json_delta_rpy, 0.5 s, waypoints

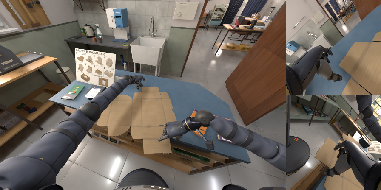R 320 -140 42, -1 14 -99, -9 99 14, 57, tips 15 -3 124, 15 96 125, 6 44 75, -10 40 66, -22 39 59. L 784 15 53, 30 -18 -94, -81 48 -35, 57, tips 15 2 124, 15 -96 125, 6 -44 74, -10 -40 66, -21 -39 60. Base. Head 0 46. Camera 130 0 590, 70 0 -72, 0 -100 0

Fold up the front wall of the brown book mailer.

{"right": {"position": {"x": 1.3, "y": -1.0, "z": -24.0}, "thumb": {"thumb_x": -0.2, "thumb_y": 0.0, "thumb_z": 0.0}, "index": {"index_x": 0.0, "index_y": 0.7, "index_z": 0.2}, "middle": {"middle_x": 0.0, "middle_y": 0.0, "middle_z": 0.1}, "ring": {"ring_x": 0.0, "ring_y": 0.0, "ring_z": 0.1}, "little": {"little_x": 0.1, "little_y": 0.0, "little_z": 0.1}}, "left": {"position": {"x": 2.1, "y": -0.8, "z": -23.5}, "rotation": {"roll": 0.0, "pitch": -0.2, "yaw": 0.3}, "thumb": {"thumb_x": -0.2, "thumb_y": 0.3, "thumb_z": 0.1}, "index": {"index_x": 0.4, "index_y": -0.4, "index_z": 0.5}, "middle": {"middle_x": 0.0, "middle_y": -0.1, "middle_z": -0.4}, "ring": {"ring_x": -0.1, "ring_y": -0.1, "ring_z": -0.4}, "little": {"little_x": 0.3, "little_y": -0.1, "little_z": -0.2}}}
